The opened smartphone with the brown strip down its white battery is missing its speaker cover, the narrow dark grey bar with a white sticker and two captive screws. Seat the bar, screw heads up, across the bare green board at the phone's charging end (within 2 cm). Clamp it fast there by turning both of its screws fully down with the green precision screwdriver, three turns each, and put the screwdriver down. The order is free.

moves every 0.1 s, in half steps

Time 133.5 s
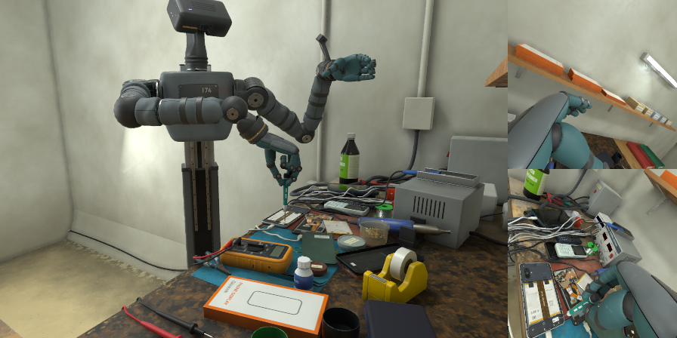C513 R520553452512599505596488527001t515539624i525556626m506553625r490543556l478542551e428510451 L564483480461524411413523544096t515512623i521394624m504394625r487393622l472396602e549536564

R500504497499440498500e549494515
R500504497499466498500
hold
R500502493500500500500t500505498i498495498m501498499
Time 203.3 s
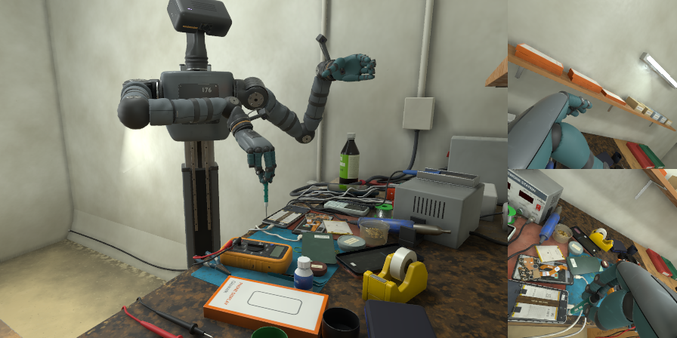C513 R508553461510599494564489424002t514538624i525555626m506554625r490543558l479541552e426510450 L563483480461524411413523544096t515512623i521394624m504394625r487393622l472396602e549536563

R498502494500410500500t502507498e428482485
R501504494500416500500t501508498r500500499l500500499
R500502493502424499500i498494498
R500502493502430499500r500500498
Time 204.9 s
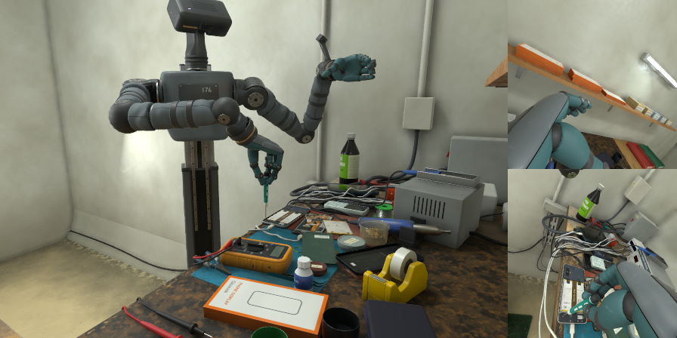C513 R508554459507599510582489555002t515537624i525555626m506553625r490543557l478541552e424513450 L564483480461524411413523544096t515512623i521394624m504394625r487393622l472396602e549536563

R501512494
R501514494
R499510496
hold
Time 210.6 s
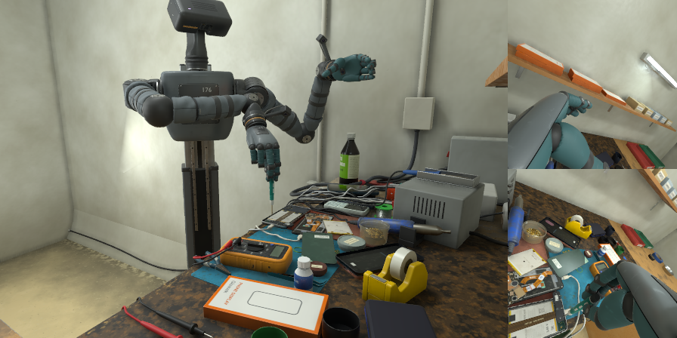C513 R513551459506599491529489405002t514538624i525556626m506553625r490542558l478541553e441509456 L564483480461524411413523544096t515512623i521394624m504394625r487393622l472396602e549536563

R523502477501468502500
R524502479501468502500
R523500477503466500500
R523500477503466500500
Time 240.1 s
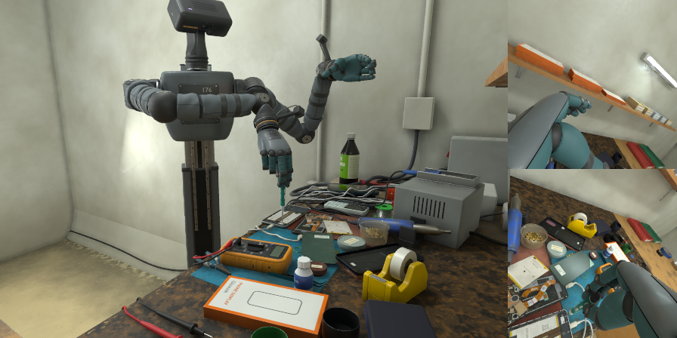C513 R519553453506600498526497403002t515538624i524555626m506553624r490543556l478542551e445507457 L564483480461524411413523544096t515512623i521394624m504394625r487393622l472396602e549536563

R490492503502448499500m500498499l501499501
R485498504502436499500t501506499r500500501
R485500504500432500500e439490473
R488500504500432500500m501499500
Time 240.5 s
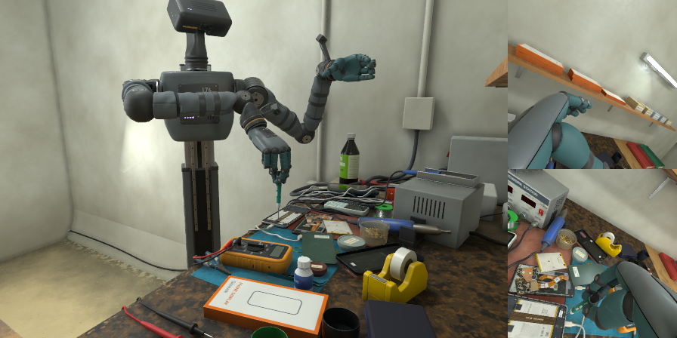C513 R516552454506600501568497426002t515537624i524555626m506553624r490543557l479541552e433506451 L563483480461524411413523544096t515512623i521394624m504394625r487393622l472396602e549536563

R489500506500434500500t501506498
R488500504502434499500
R486502505502432499500
R486504505500432500500
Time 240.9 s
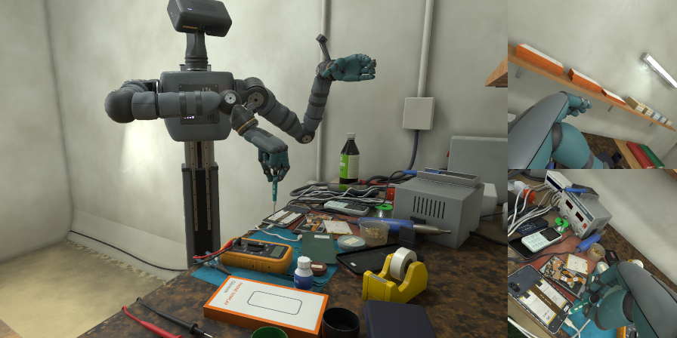C513 R514552456505600505595497468002t515538624i525556626m506554625r490543557l479541552e422506449 L564483480461524411413523544096t515512623i521394624m504394625r487393622l472396602e549536563

R489504506500432500500
R489506506500432500500
R489506506500432500500
R488506507500434500500
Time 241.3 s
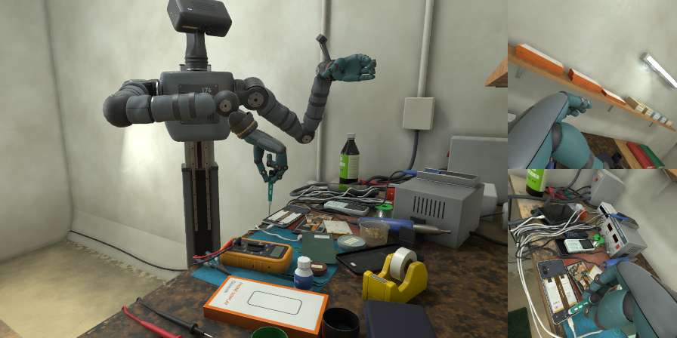C513 R511552458502600507598497518002t515538624i525556626m506554625r490543557l479541552e421509449 L564483480461524411413523544096t515512623i521394624m504394625r487393622l472396602e549536563

R490506507500438500500
R492508503500450500500
R494510502500466500500t500505499r500500501l500500501
R497508500499482498500t500503499i499495498m500499500r500499501
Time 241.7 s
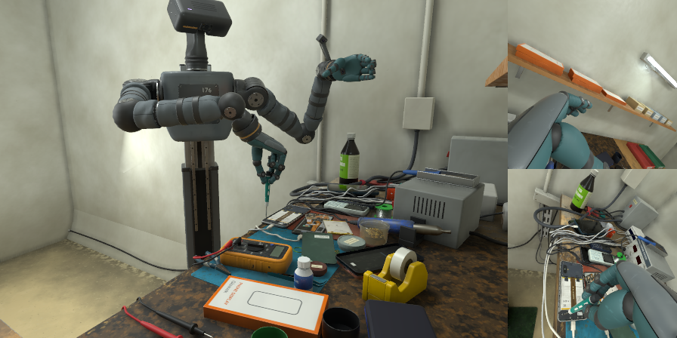C513 R510553460500600507587497548002t515537624i525556626m506554625r490542558l478541553e426512450 L564483480461524411413523544096t515512623i521394624m504394625r487393622l472396602e549536563

Rr500499502l500499502
hold
Rt501505499i498497499
hold
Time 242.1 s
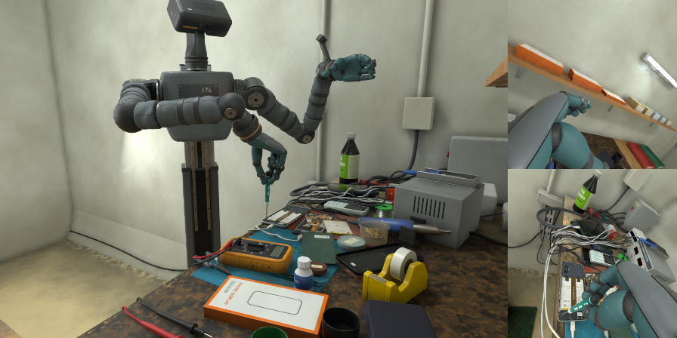C513 R510554460500600507587496549003t515537624i524555626m506553625r490542560l478540554e426512451 L564483480461524411413523544096t515512623i521394624m504394625r487393622l472396602e549536563

R498506497
R498510497
R500512497
R500512497
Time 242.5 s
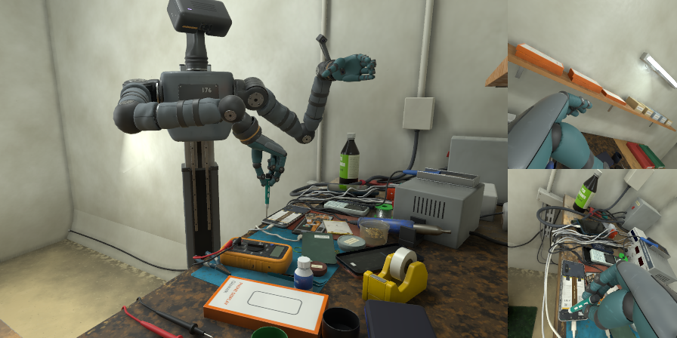C513 R510555460500600507587496549003t515537625i524556626m506553625r490542560l478540554e426513451 L564483480461524411413523544096t515512623i521394624m504394625r487393622l472396602e549536563

R499510496
hold
hold
R496506495501528502500t500505498i499495498m500499499e476484491
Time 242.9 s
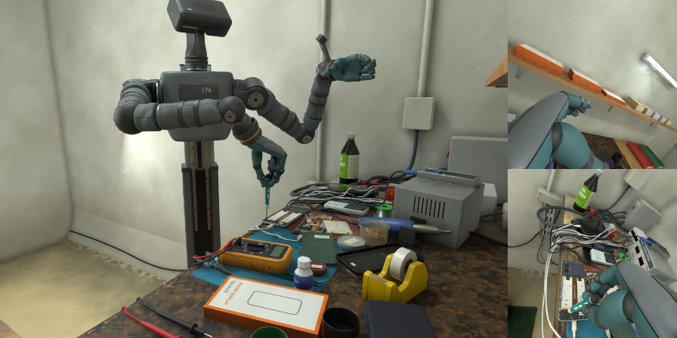C513 R510555460500600507588496547003t515537624i524556626m506553625r490542560l478540554e426513451 L564483480461524411413523544096t515512623i521394624m504394625r487393622l472396602e549536563

R494506495501556502500t500506498i499494498r500500499
R492506496500566500500l500501499
R495504496500566500500
R495504496500566500500
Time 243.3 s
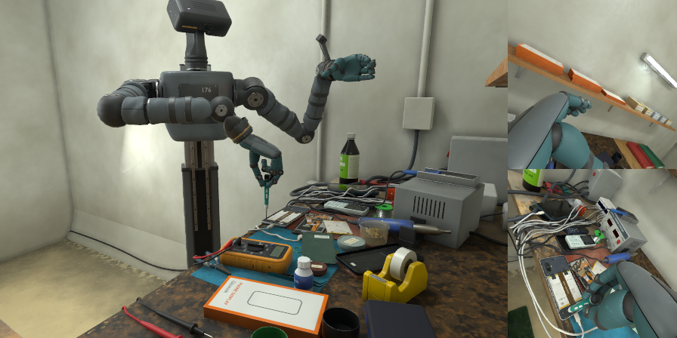C513 R509556459503600506600497501002t515537624i525555626m506554625r490542559l478541553e418509448 L564483480461524411413523544096t515512623i521394624m504394625r487393622l472396602e549536563

R495506496500566500500
R493506498500566500500
R494504499502568499500
R496504498502568499500
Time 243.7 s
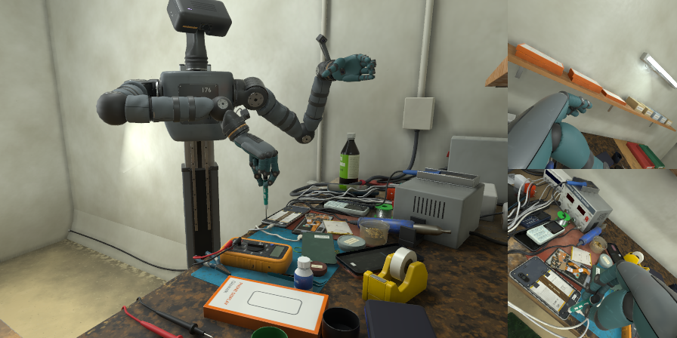C513 R508556460506600504588497453002t514537624i525555626m506554625r490542559l478541553e418508448 L564483480461524411413523544096t515512623i521394624m504394625r487393622l472396602e549536563

R496504498500566500500t501506498m500497499r499501499
R497504500500566500500
R496504501500566500500
R496504501500566500500
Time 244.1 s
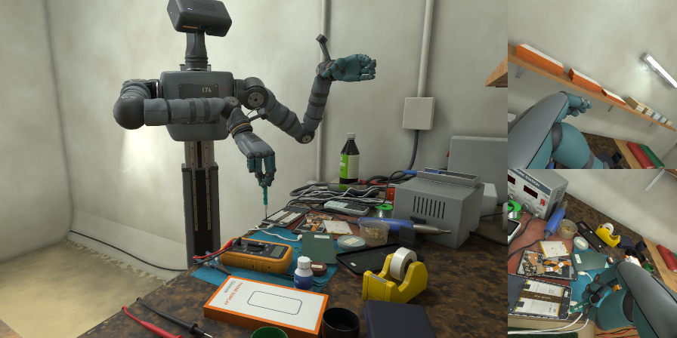C513 R507556460508600501555496417002t515537624i525555626m506553625r489542558l478541553e426510450 L564483480461524411413523544096t515512623i521394624m504394625r487393622l472396602e549536563

R496504501501568502500
R497504502501566502500
R498504501498560501500e562504528
R498504501498538501500
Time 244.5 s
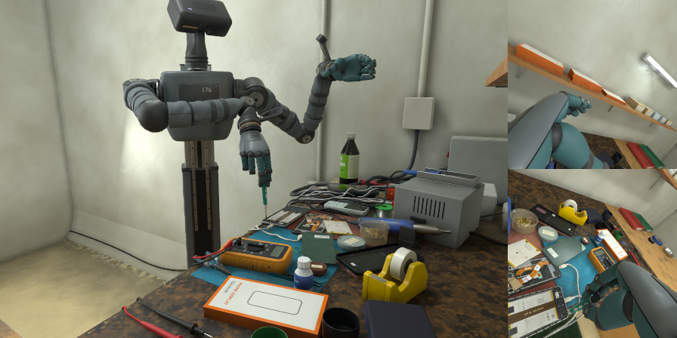C513 R507555461507600497512496401002t515537624i525555626m506553625r489542558l478541553e439513455 L564483480461524411413523544096t515512623i521394624m504394625r487393622l472396602e549536563

hold
Rt501504499i499497499m500499500
Rr500499501
Rl501499501
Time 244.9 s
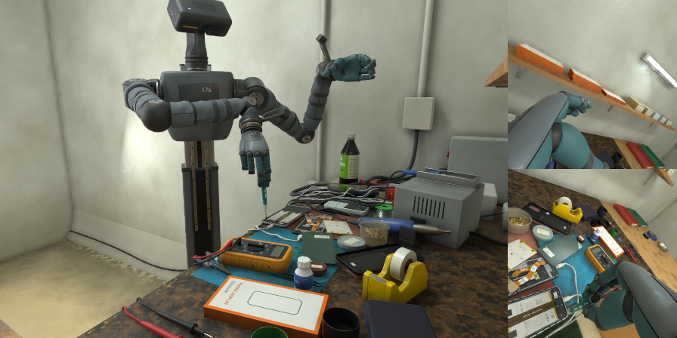C513 R507556461507600497510496401002t515537624i525555626m506553625r490542559l478541553e441513456 L564483480461524411413523544096t515512623i521394624m504394625r487393622l472396602e549536563

R500496497t500505499i498496499m500498499
R500488497502494499500e503480498
R501490494502464499500t500504499e478474484
R501498492500432500500m500499499r500500501e445476471
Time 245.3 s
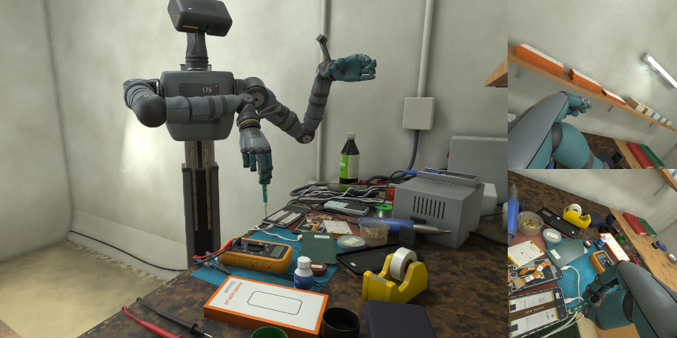C513 R507554460507600499528497404003t515537624i524556626m506553625r490541559l478540554e438510454 L564483480461524411413523544096t515512623i521394624m504394625r487393622l472396602e549536563

R501502492500416500500
R502502493500412500500t500505498
R505502494500412500500t500506498i499495498m500498499r500500499
R505502496500412500500r500501499l500501499
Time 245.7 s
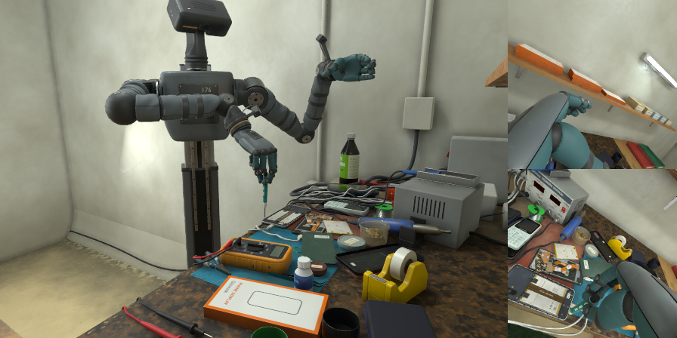C513 R508554460506600503581497441002t515537624i524556626m506553625r490541560l478540554e423508449 L564483480461524411413523544096t515512623i521394624m504394625r487393622l472396602e549536563

R504502495503416500500
R504502495502422499500r500501499
R505502496500424497500
R505502496500426500500
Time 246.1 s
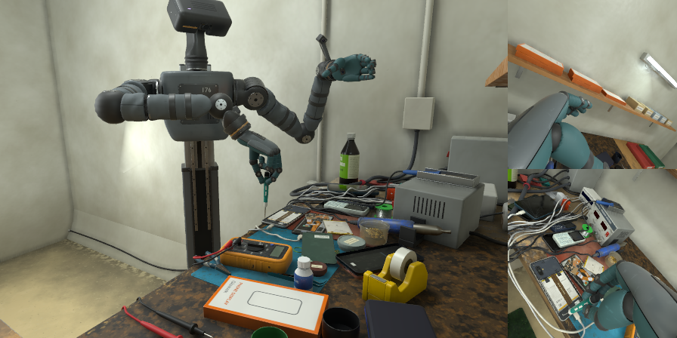C513 R509554459503600506600497496002t515537624i524555626m506553625r490542559l478541553e417507448 L564483480461524411413523544096t515512623i521394624m504394625r487393622l472396602e549536563

R505502496500426500500
R503504498500422500500
R504504499500428497500
R503502500500456497500
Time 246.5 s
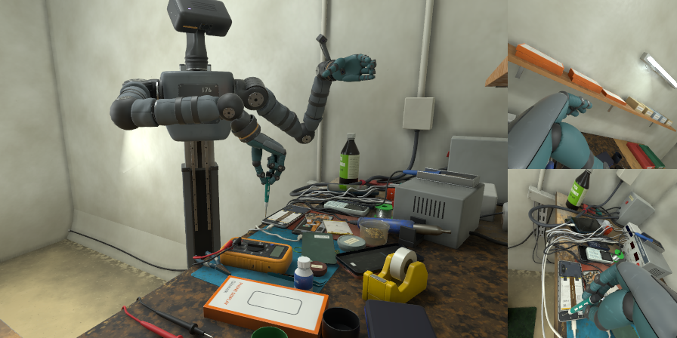C513 R510554460500600508589496546002t515537624i524555626m506553625r490542559l478541553e425511450 L564483480461524411413523544096t515512623i521394624m504394625r487393622l472396602e549536563

hold
Rt500505499
R499504496500500500500t500504499i499496499m500499500r500499500
Rr500499501l501499501
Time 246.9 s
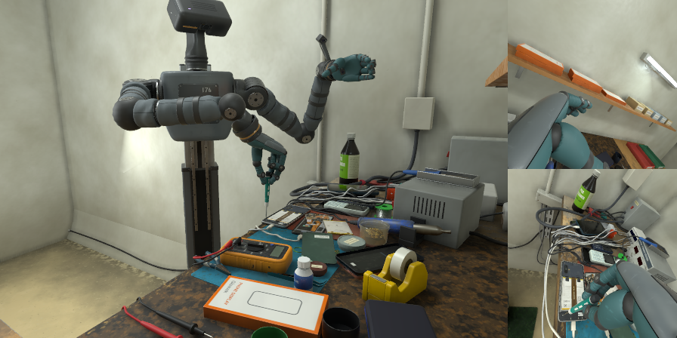C513 R510554460500600507587497549003t515537624i524556626m506554625r490542559l478541553e426511450 L564483480461524411413523544096t515512623i521394624m504394625r487393622l472396602e549536563

hold
hold
R498504497
R498508497
R499512496
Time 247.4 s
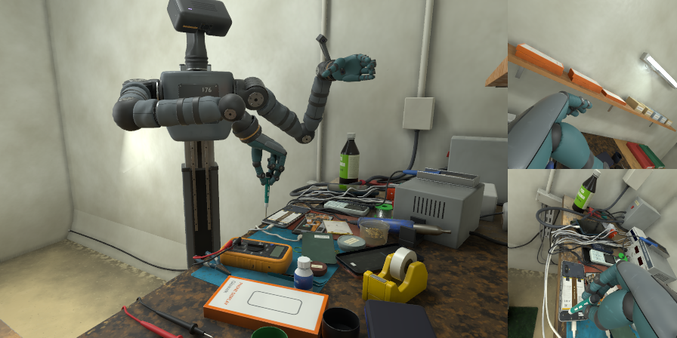C513 R510554460500600507587497549003t515537624i525556626m506554625r490541560l479540554e426511450 L564483480461524411413523544096t515512623i521394624m504394625r487393622l472396602e549536563

R499512496
R500508497
hold
Rm500498499
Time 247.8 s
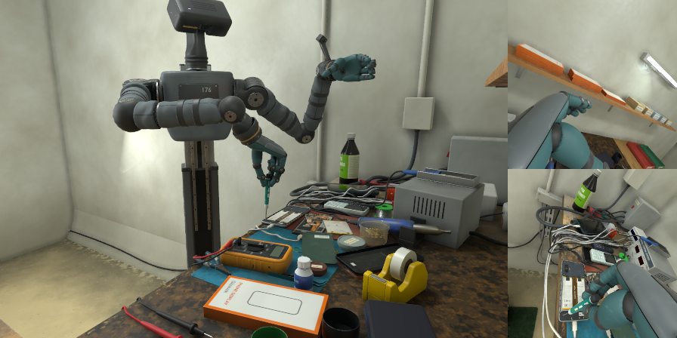C513 R510555460500600507587496549003t515537624i525555626m506553625r490541560l479540554e426512450 L564483480461524411413523544096t515512623i521394624m504394625r487393622l472396602e549536563

Rt500505498
Rt500506498i499495498l500501499
R499500496r500501499
R499496496
